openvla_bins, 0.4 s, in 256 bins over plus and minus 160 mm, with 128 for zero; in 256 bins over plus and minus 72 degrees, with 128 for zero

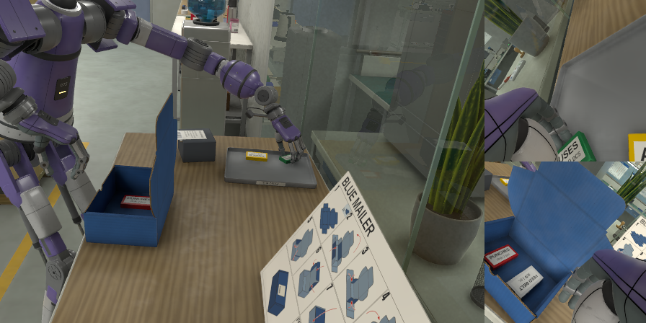R -382 17 938, -7 90 43, 97 -3 23, 35, tips 15 22 124, 21 72 126, 4 71 125, -13 72 122. L 160 -17 1515, 15 85 50, -58 -34 74, 37, tips 14 -17 124, 21 -70 125, 4 -69 125, -12 -65 122. Base. Camera 636, 8 -90 -42

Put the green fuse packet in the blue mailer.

128 128 128 128 128 128 94 128 128 128 128 128 128 128 128 128 128 128 128 128 125 126 128 128 128 52 128 122 127 128 133 127 128 131 128 128 129 128 128 128 128
